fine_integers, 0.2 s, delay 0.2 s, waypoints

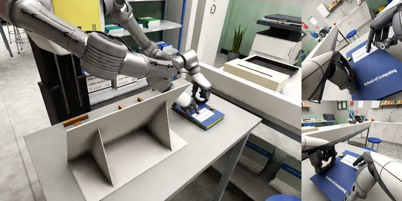R 566 207 38, -1 53 -85, 100 -3 -3, 73, tips 9 -11 132, 17 110 135, 7 47 81, -11 43 72. L 591 311 28, 3 -1 -100, -99 15 -4, 7, tips 17 -33 123, 19 -65 124, 7 -47 80, -11 -43 71. Base. Camera 832 -529 565, -46 70 -55, 82 57 4
56649,20725,3764,-19322,-18646,-5267,7320,868,-1097,13214,1659,10961,13461,652,4723,8063,-1089,4336,7152,59110,31119,2807,-20329,23683,-458,667,1679,-3334,12276,1861,-6547,12431,703,-4695,8022,-1072,-4336,7094,0,0,0

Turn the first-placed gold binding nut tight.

56356,20777,2368,-19266,-18698,-5178,5773,939,-604,13365,1358,9709,13741,629,4693,8110,-1089,4337,7172,59449,31081,2609,-15471,27188,-514,427,1661,-3313,12250,1961,-5948,12330,698,-4707,8046,-1071,-4336,7105,-12,1,6
